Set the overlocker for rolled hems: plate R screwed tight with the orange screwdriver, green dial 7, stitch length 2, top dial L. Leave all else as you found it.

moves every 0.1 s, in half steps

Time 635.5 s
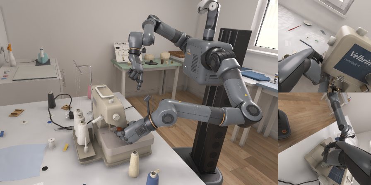C522 R493576476458590506553530420000t535577595i530610621m506540565r487538560e522505574 L487611410444553564558471576007t517471623i525441624m506455563r486457556e618586414

hold
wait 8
Lt504476492i498522490
hold
hold
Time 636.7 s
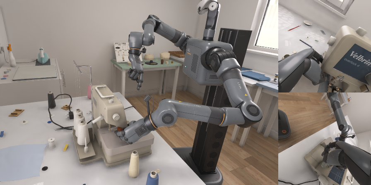C522 R494576477458590506553530420000t535577595i530610621m506540565r487538560e522505574 L487611410444553564558471576007t516471623i525441624m506455563r486457556e618586414

L502504501496504509500
L504504502494506517500
L504504500496508513500
L500504500497508505500e503488490
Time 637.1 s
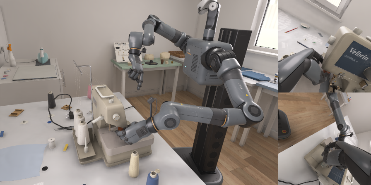C522 R494576476458590506553530420000t535577595i530610621m506540565r487538560e522505574 L487611410443550565564478574007t516471623i525441624m506455563r486457556e620586415

hold
hold
hold
hold
hold
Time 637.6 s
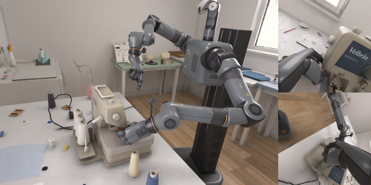C522 R494576476458590506553530420000t535577595i530610621m506540565r487538560e522505574 L487611410443550565565478573007t516471623i525441624m506455563r486457556e620585414

L500502500
L500498500
L502494501500498500500
L504492502500492500500t505479493i498520491
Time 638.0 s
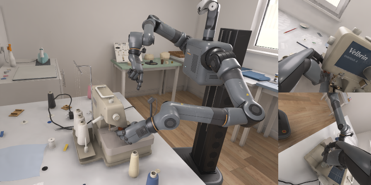C522 R493576476458590506553530420000t535577595i530610621m506540565r487538560e522505574 L487610410443551564564478574007t515471623i525441624m506455563r486457556e620585414

L513492500500482500500t505487496i499513495
L526494497500474500500t505490498i499510497
L534494494500468500500t505488497i499511496
L537496493500468500500t504485496i499514495
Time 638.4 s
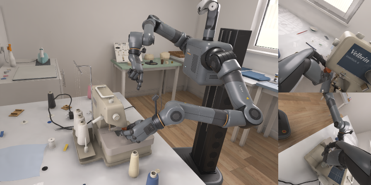C522 R493576476458590506553530420000t535577595i530610621m506540565r487538560e522505574 L493609408431551552548478585008t517472623i525440625m506455563r486457556e625592421

L539498492500470500500t503482495i498517493
L539498492499470502500t503480494i498519492
L525498494499480502500t504478493i498521491
L509500500500494500500t505476492i498524489
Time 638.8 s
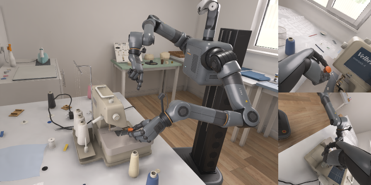C522 R494576477458590506553530420000t535577595i530610621m506540565r487538560e522505574 L499609406423551539533478592007t516471623i525440625m506455563r486457556e630599432

L500500500t504479494i498521491
Lt504487497i499514495
Lt504490497i499511496
hold
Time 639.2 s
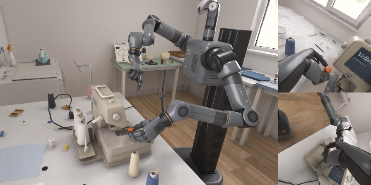C522 R493576476458590506553530421000t535577595i530610621m506540565r487538560e522505574 L499609406423551540533478592008t517472623i525440625m506455563r486457556e630599432

Lt503489497
Li499511496
L495500502
L475502510503496499500
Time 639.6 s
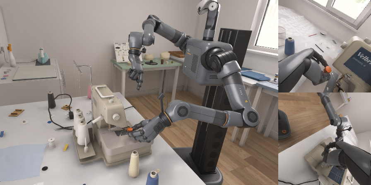C522 R493576476458590506553530421000t535577595i530610621m506540565r487538560e522505574 L498609407423551540533478592008t517472623i525440625m506455563r486457556e630599432

L456504518504492500500
L450504520
L458504518
L474502512
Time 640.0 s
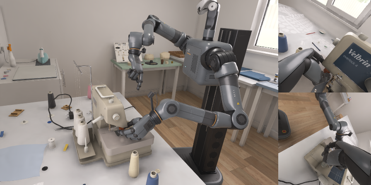C522 R493576477458590506553530420000t535577595i530610621m506540565r487538560e522505574 L489610410422550538530476592008t517472623i525440625m506455563r486457556e620603434

L488502506e489500499
L496504503e497498496
hold
L499504502t502489498
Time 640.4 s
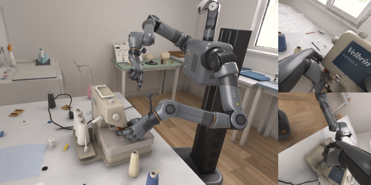C522 R493576476458590506553530421000t535577595i530610621m506540565r487538560e522505574 L487611411422550538530476592008t517472623i525440625m506455563r486457556e619603433

L499504502
hold
Lt503488497i499512495
Lt503485496i499515494
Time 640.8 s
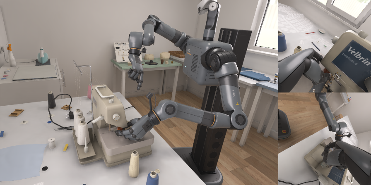C522 R494576476458590506553530420000t535577595i530610621m506540565r487538560e522505574 L488611411422550538530476592008t517472623i525440625m506455563r486457556e619603434

Lt502488497i499512496
Lt503486496i499514495
Lt503483495i499517493
Lt503481494i498519492
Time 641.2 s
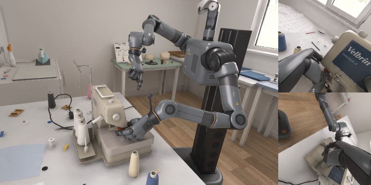C522 R493576476458590506553530420000t535577595i530610621m506540565r487538560e522505574 L487611411422550538530476592007t517471623i525440625m506455563r486457556e619603434

Lt503479493i498522490
L500502500500498500500t504476492i498524489
L500502500500496500500t504477492
L500502500500494500500i498523489
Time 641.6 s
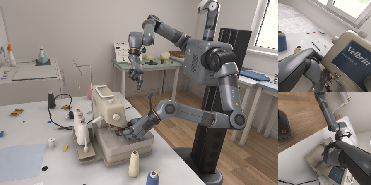C522 R493576477458590506553530420000t535577595i530610621m506540565r487538560e522505574 L487611411421550537529477593007t516471623i525441625m506455563r486457556e619604434

hold
L499502497501500498500
hold
hold
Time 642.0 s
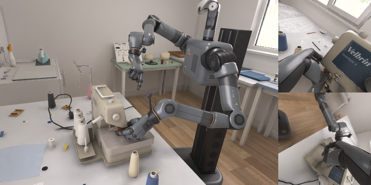C522 R493576477458590506553530420000t535577595i530610621m506540565r487538560e522505574 L487611411421550536528476593007t515471623i525441625m506455563r486457556e618604435

hold
hold
hold
L500502500498496499500
L500502500498494499500
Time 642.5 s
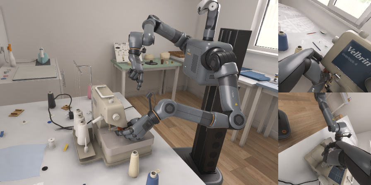C522 R493576476458590506553530420000t535577595i530610621m506540565r487538560e522505574 L487611411421550535526476594007t515471623i525441625m506455563r486457556e618604435

L501502498500498500500t505479493i498520491
L501502498500502500500t505487497i499513495
L499500497500504500500t504490497i499510496
hold
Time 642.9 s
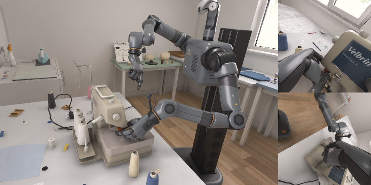C522 R493576476458590506553530420000t535577595i530610621m506540565r487538560e522505574 L487611411421550536527476593008t517472623i525440625m506455563r486457556e618604435

L500500500t503489497i499511496
hold
hold
hold
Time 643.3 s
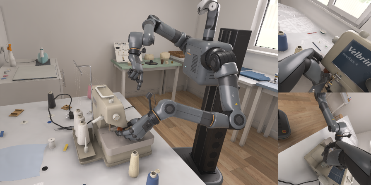C522 R493576476458590506553530420000t535577595i530610621m506540565r487538560e522505574 L487611411421550536527476593008t517472623i525440625m506455563r486457556e618604435

L500500500498502499500
L500502500496504500500
L500502500496508500500
L498502499498510499500
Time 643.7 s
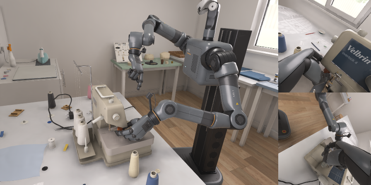C522 R493576477458590506553530420000t535577595i530610621m506540565r487538560e522505574 L487611411423551538531479593008t517472623i525440625m506455563r486457556e619603434

L499504497500514500500
L499504497500518500500t502488497i499512496
L499502497501520498500t502485496i499514495
L498502499501518498500t501482495i498516493
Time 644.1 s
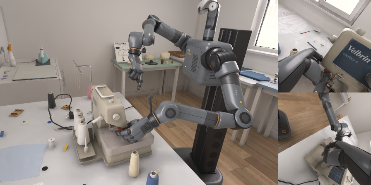C522 R493576476458590506553530420000t535577595i530610621m506540565r487538560e522505574 L487611410428551547543478588008t518473623i525441624m506455563r486457556e620599428

L498502499500512500500t501480494i498518492
Lt502477493i498520491
Lt502475491i498522490
hold
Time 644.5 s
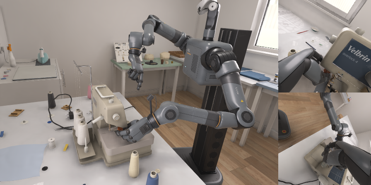C522 R493576477458590506553530420000t535577595i530610621m506540565r487538560e522505574 L487611410430551550546479586008t517472623i525442624m506455563r486457556e620597425

hold
Lt503475492
hold
L500504500500506500500
L498504499500512500500
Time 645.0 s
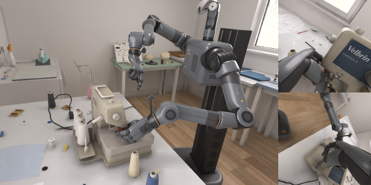C522 R493576477458590506553530420000t535577595i530610621m506540565r487538560e522505574 L487611410431551551547479586007t517472623i525442624m506455563r486457556e620596425

L498504499501514498500e504470469
L499504497501516498500
L498504499500516500500
L498502499500514500500
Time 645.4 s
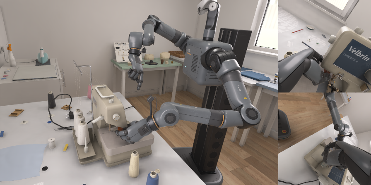C522 R493576476458590506553530420000t535577595i530610621m506540565r487538560e522505574 L487611410436551558555478580008t517472623i525442624m506455563r486457556e621590418

hold
hold
hold
hold
hold
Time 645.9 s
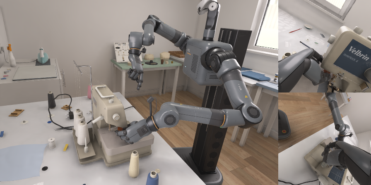C522 R493576477458590506553530420000t535577595i530610621m506540565r487538560e522505574 L487611410438551560558478579008t517473623i525442624m506455563r486457556e621588417

L500504500500508500500
L500504500500514500500
L498504499498516499500
L498504499498516499500
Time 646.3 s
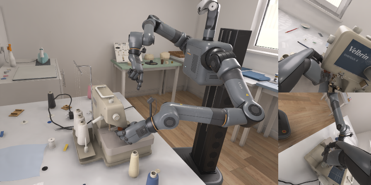C522 R493576476458590506553530420000t535577595i530610621m506540565r487538560e522505574 L487611410442551564563479574008t517473624i525442624m506455563r486457556e620584414

L500504500500516500500t501474491i498521491
L500502500501514498500
hold
L501502503500504500500
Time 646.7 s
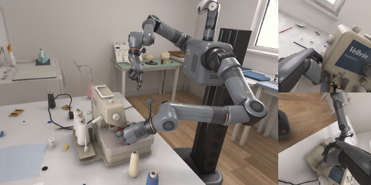C522 R493576476458590506553530420000t535577595i530610621m506540565r487538560e522505574 L486611410448551568569478569008t517473624i524442624m506455563r486457556e618580411

L501502503
hold
hold
L499504502500510500500e494484490
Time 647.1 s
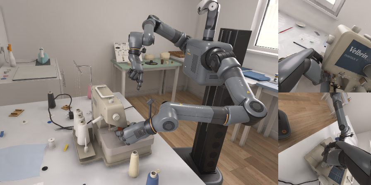C522 R493576476458590506553530420000t535577595i530610621m506540565r487538560e522505574 L487611410448551569569478569008t517473624i525442624m506455563r486457556e619580411

L499504502500516500500e487476485
L500504500499516497500
L499502502499516497500
hold
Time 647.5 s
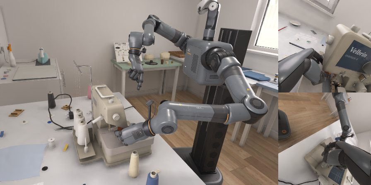C522 R494576476458590506553530421000t535577595i530610621m506540565r487538560e522505574 L487611410455551573575478562006t514471623i524442624m506455563r486457556e616577408

L498504504500506500500
R499500502 L498504504
hold
hold
Lt506477492
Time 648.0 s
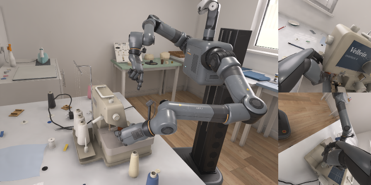C522 R494576476458590506553530421000t535577595i530610621m506540565r487538560e522505574 L487611409456551574577478561005t513470623i524442624m506455563r486457556e615577408

hold
hold
L500504504500492500500
L502504505500484500500
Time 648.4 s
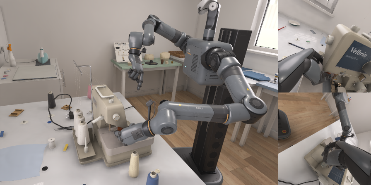C522 R494576476458590506553530421000t535577595i530610621m506540565r487538560e522505574 L487611409454551573575478562005t514470623i524442624m506455563r486457556e616577408

L504504506500482500500e518502504
L502504505500482500500
L502504505500482500500t507477492i498521490
L500504504500482500500
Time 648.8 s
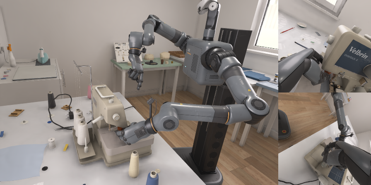C522 R494576477458590506553530420000t535577595i530610621m506540565r487538560e522505574 L487611410445551566566478572005t513470623i524442624m506455563r486457556e620579410

L500504504500482500500
L500504504500484500500e507528519
Lt508477492
R498500499
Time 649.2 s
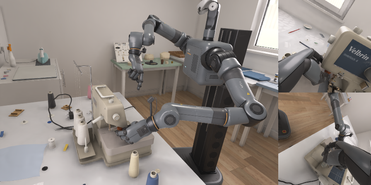C522 R494576477458590506553530420000t535577595i530610621m506540565r487538560e522505574 L487611410439551560559479578005t514470623i524442624m506455563r486457556e621584413

hold
hold
hold
L500502500
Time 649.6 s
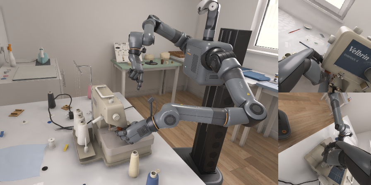C522 R494576477458590506553530420000t535577595i530610621m506540565r487538560e522505574 L487611410439551560559479578005t514470623i525442624m506455563r486457556e621584413

L501502498500502500500
L501502498500504500500
L503502499500506500500
hold
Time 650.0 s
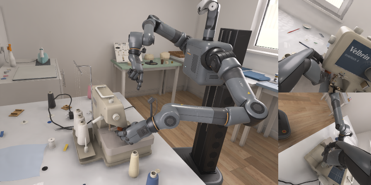C522 R493576477458590506553530420000t535577595i530610621m506540565r487538560e522505574 L487611410440551562561479576005t514470623i525442624m506455563r486457556e621582412

Lt508477492i498522490
hold
hold
hold
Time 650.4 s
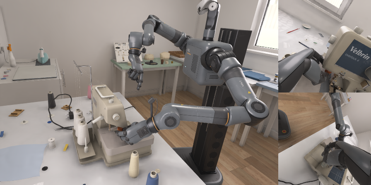C522 R493576477458590506553530420000t535577595i530610621m506540565r487538560e522505574 L488611410441551562561479576005t515470623i525442625m506455563r486457556e621581412

Lt508482494i499517492
Lt508486496i499514494
L501502503t507488497i499511496
Lt505490498i499510497
